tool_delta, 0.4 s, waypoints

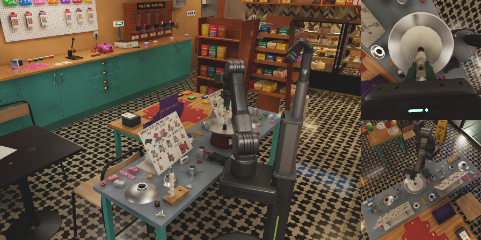R 332 802 2017, -1 100 0, 40 1 -91, 22. Base. Camera 1093, 0 41 91, 100 0 0

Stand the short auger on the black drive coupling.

R500500518500500500490 B500500500
